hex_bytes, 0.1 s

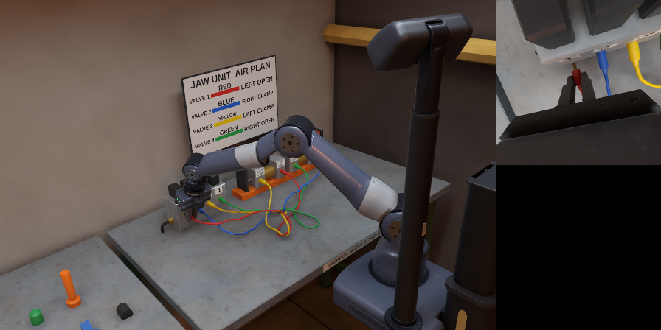R -246 801 1295, -21 94 27, 78 0 63, 14. Base. Camera 868, -3 43 90, 100 7 0

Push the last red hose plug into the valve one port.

81480380C800800800FFF800800800
